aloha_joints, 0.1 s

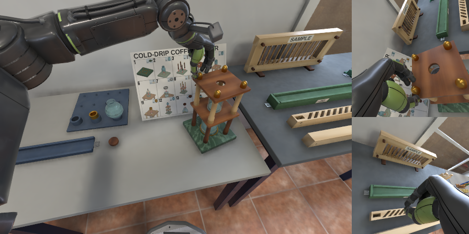R joints 89 64 -49 82 -118 98 -153, 521 -481 1094, -1 0 -100, 94 -35 -1, 0, tips 14 41 123, 18 52 126, 7 44 68, -10 41 61, -22 40 55. L joints 103 15 -89 82 84 -61 29, 547 -68 1015, 3 -3 -100, -74 67 -4, 28, tips 15 -25 125, 24 -68 125, 6 -68 125, -10 -40 66, -22 -39 60. Torso joints 338. Base. Camera 101 -1 1304, 66 2 -75, 2 -100 0
[1.804, 0.264, -1.546, 1.427, 1.473, -1.067, 0.502, 0.29, 0.015, -0.025, 0.125, 0.024, -0.068, 0.125, 0.006, -0.068, 0.125, -0.010, -0.040, 0.066, -0.022, -0.039, 0.060, 1.555, 1.116, -0.856, 1.431, -2.058, 1.710, -2.676, 0.00, 0.014, 0.041, 0.123, 0.018, 0.052, 0.126, 0.007, 0.044, 0.068, -0.010, 0.041, 0.061, -0.022, 0.040, 0.055, 0.338, 0.000, 0.000, 0.000]

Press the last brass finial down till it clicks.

[1.789, 0.268, -1.554, 1.439, 1.455, -1.053, 0.513, 0.29, 0.015, -0.026, 0.124, 0.024, -0.068, 0.125, 0.006, -0.068, 0.125, -0.010, -0.040, 0.065, -0.021, -0.039, 0.059, 1.555, 1.116, -0.856, 1.431, -2.058, 1.710, -2.676, 0.00, 0.015, 0.044, 0.122, 0.018, 0.050, 0.125, 0.007, 0.044, 0.069, -0.010, 0.042, 0.061, -0.021, 0.040, 0.055, 0.338, 0.000, 0.000, 0.000]
